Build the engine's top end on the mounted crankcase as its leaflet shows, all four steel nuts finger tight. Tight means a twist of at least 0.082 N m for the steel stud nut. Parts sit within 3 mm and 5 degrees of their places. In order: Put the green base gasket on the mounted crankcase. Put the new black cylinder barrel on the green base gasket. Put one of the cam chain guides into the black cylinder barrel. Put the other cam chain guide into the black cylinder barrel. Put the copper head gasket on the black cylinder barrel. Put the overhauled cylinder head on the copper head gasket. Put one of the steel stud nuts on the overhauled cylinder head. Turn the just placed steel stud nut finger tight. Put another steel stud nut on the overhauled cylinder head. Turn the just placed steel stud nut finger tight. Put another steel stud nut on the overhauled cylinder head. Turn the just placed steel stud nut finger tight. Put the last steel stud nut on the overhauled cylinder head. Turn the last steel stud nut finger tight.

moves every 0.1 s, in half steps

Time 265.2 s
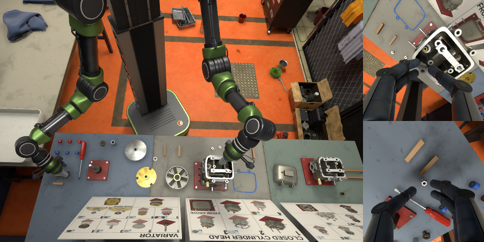C566 R372757299500600500426500567025t500478645i512520647m488520647e412697378 L557707302501600501421502439015t500517645i512485646m488484647e545677392

L502498501497378500500
L502500501498378499500
L502498501498400499500
L502498501498440499500
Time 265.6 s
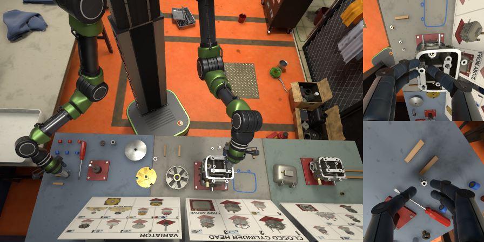C566 R371757299500600500426500567025t500478645i512520647m488520647e412697378 L557707301500600501489501401014t500516645i512485646m488485646e541682397

hold
L500500503498494499500
hold
hold
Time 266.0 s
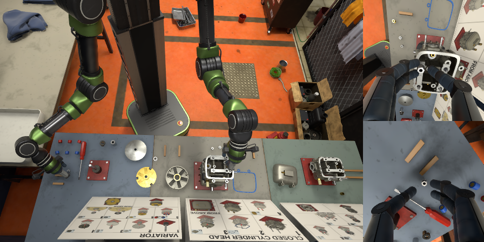C566 R371757299500600500426500567025t500478645i512520647m488520647e412697378 L557707301500600501500501400014t500516645i512485646m488485646e539682397

L499498504t500496500i500504500m500504500
L498500506498506499500t500495500m500505500
L498500506500540500500t500495500i500504500
L499500504500580500500t500495500i500505500m500505500
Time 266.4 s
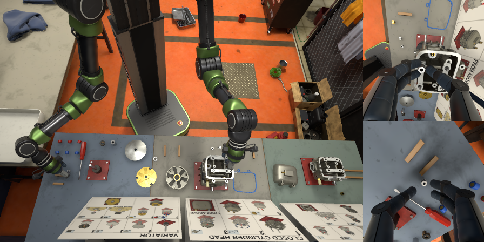C566 R371757299500600500426500567025t500478645i512520647m488520647e412697378 L557707302501600500493500400006t500512645i512488646m488489647e540683398

L500498503500608500500t500497500m500505500
L499498504499618502500t500501500i500505500m500505500
L499498504499622502500i500505500m500499500
L499498504500622503500t500496498i500501499m500502499
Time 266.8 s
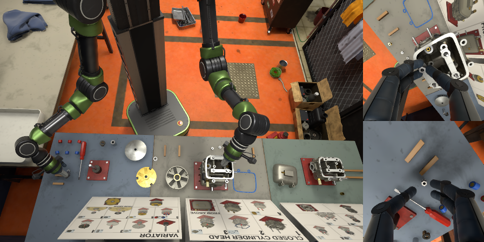C566 R371757299500600500426500567025t500478645i512520647m488520647e412697378 L556707302501600500433501426003t500512646i512492647m488492647e544679394

L499498504500624503500t500491497i500502498m500503498
L499496504500616503500t500488495i500505497m500507497
L501496506500582503500i500506497
hold
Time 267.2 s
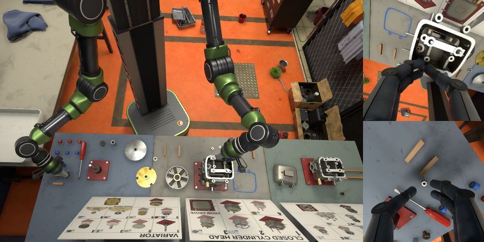C566 R371758299500600500426500567025t500478645i512520647m488520647e412697378 L556708302500600500401500484000t500509645i512492646m488492646e548671386

hold
L502496504500504500500
Lt500492497
Lt500491496
